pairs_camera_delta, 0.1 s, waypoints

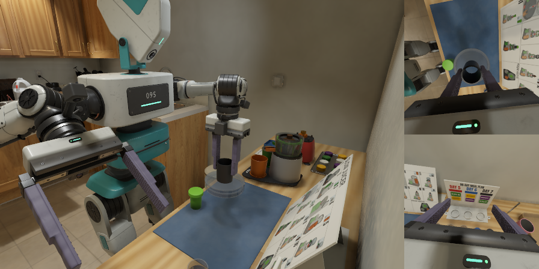R -112 132 314, 64 71 -29, -62 25 -74, 128. L 74 106 704, -1 95 32, 80 20 -57, 55. Base. Camera 531, 1 -95 -33

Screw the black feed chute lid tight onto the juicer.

R: position x=+0 y=-1 z=+1 rotation rx=-0.2 ry=-0.7 rz=+0.0 | L: position x=+38 y=-34 z=+18 rotation rx=+0.3 ry=-5.6 rz=-2.0 grip=-7 | base forward=+0 left=+0 turn_left=+0.0
